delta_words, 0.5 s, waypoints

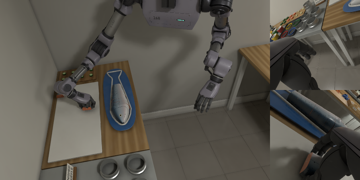R -383 990 941, 0 100 0, 100 0 9, 47, tips 15 12 124, 23 73 125, 5 75 125, -11 40 59, -27 38 55. L 306 877 816, 0 100 0, 73 0 69, 96, tips 15 12 123, 26 -105 124, 5 -106 125, -16 -106 122, -40 -102 103. Base. Camera 1027, -5 68 73, 100 8 0

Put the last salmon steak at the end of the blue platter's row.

R right 17 up 59 away 23 tipaway 0 close 15t501514499i499493499m500492498r500501498l500501497 L right 0 tipaway 0 B500500500
